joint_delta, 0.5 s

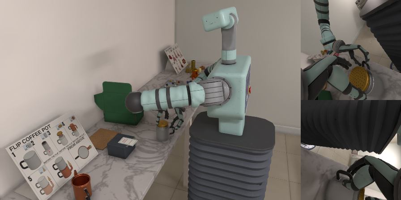R joints 36 60 -68 117 110 -37 -111, 317 -86 60, 46 52 -72, -75 66 0, 21, tips 13 23 104, 17 56 105, 3 56 105. L joints 80 37 -90 102 109 -42 -25, 367 -38 122, 3 -3 -100, 28 96 -2, 76, tips 13 5 104, 18 -83 105, 3 -83 105. Torso joints 293. Base. Camera -120 1182 832, 38 -83 -40, -91 -40 -3

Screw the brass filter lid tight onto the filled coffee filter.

Rt500500500i500500499m500500499 L492485499472532478485501t500501501i500500500m500500500 B500500500
